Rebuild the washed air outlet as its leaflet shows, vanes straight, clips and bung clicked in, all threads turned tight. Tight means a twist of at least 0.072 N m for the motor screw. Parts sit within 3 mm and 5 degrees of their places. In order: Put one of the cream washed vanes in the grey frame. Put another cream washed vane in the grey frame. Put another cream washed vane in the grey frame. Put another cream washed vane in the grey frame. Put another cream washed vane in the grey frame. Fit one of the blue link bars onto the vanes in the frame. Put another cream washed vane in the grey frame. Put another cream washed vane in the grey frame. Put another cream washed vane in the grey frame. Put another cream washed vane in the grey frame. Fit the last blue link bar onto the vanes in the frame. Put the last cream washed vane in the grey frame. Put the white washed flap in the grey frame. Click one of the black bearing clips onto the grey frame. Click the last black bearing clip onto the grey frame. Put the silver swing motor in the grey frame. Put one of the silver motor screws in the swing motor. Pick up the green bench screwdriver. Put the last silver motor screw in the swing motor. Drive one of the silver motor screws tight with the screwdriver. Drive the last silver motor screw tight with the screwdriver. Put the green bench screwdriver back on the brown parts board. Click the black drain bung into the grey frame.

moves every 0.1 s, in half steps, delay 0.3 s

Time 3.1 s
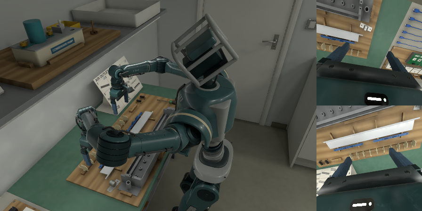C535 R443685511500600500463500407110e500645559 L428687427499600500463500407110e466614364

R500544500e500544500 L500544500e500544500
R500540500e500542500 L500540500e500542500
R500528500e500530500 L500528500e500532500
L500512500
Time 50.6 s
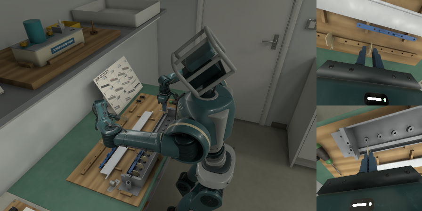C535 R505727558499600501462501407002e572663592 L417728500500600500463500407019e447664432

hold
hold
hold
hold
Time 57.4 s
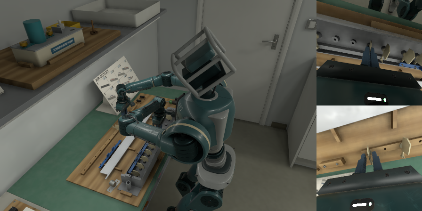C535 R437740559499600500462500408019e511674569 L495739521500600500463500407002e461670456

R500500500
hold
hold
hold
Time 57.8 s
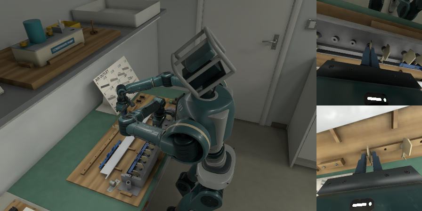C535 R437740559499600500462500408014e511674569 L495740521500600500463500407007e461670456

hold
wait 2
L500478500
L497454498500502500500e492470497
L479442488500514500500
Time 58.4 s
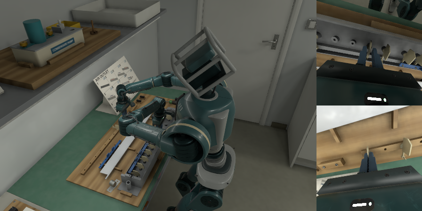C535 R437740559499600500462500408002e511674569 L495740521500600500463500407016e461670456

R500498500 L457446474498526499503
R500488500 L430466457498542499500
R501474498 L411488446500554500500
R511462495 L403498440500560500500
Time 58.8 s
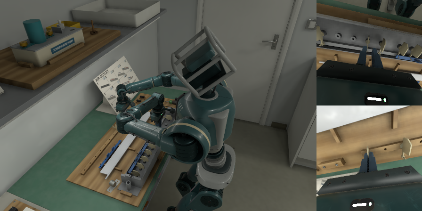C535 R437740559499600500462500408002e511674569 L492730519500600501456501410016e459665454

R528458488 L401500439500560500500e465488421
R564472477 L403502440498562499500e471488420
R597490464 L403502440498562499500e478494425
R612500457 L402500442500560500500e484496427
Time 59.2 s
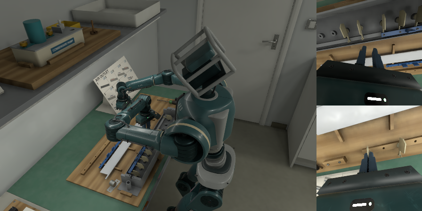C535 R438734558499600501462500408002e512672571 L473727507500600501425501434019e450662439

R614502454 L402498442500560500500e488492435
R615502452 L402502442499562502500e491490440
R617504453 L403502440499562502500
R614500454500500497500 L403500440500562500500
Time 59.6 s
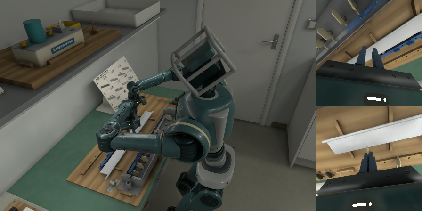C535 R458731550498600501462500408002e525670581 L452727495501600500404501473019e445660422

R613500456 L406506442500558500500
R609502458 L425526456500546500500
R598506462498500496500 L449544471500532500500
R565514475 L476546485499518502500
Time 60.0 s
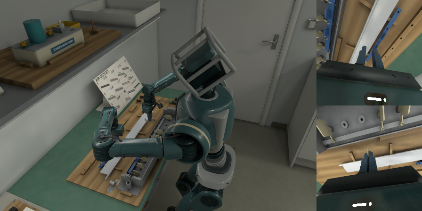C535 R483731540498600501462500407002e539671587 L431727481501600500402501518019e443660410

R531520488 L493538495
R511514495 L500522500
hold
hold
